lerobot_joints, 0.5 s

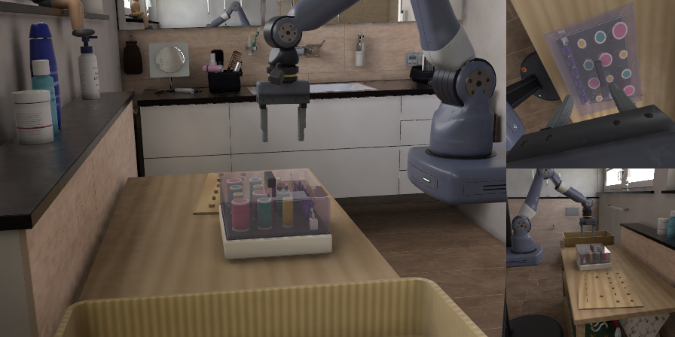R joints -9 32 88 0 59 -81, 503 69 1013, 2 0 -100, 100 0 2, 69. Torso joints 555. Base. Camera 700 1390 1256, -9 -97 -23, -99 10 -3
{"j1.pos": -8.9, "j2.pos": 32.4, "j3.pos": 88.1, "j4.pos": -0.1, "j5.pos": 58.6, "j6.pos": -80.8, "grip.pos": 63, "t1.pos": 554.6, "forward.pos": 0.0, "left.pos": 0.0, "turn_left.pos": 0.0}

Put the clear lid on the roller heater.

{"j1.pos": -9.1, "j2.pos": 28.7, "j3.pos": 92.9, "j4.pos": -0.3, "j5.pos": 58.1, "j6.pos": -80.5, "grip.pos": 63, "t1.pos": 554.6, "forward.pos": 0.0, "left.pos": 0.0, "turn_left.pos": 0.0}
